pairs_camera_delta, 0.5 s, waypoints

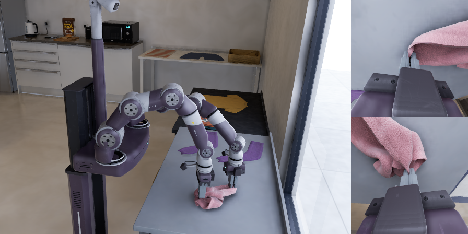R 117 342 1454, -4 93 37, 8 37 -93, 4. L 277 333 1597, -4 93 36, -97 5 -25, 8. Base. Camera 1723, 4 -93 -37

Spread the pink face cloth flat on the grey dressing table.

R: position x=+16 y=-47 z=-23 rotation rx=-0.9 ry=+0.5 rz=-5.6 grip=-4 | L: position x=+5 y=-50 z=-13 rotation rx=-0.7 ry=+2.4 rz=-4.9 grip=-1 | base forward=+0 left=+0 turn_left=+0.0
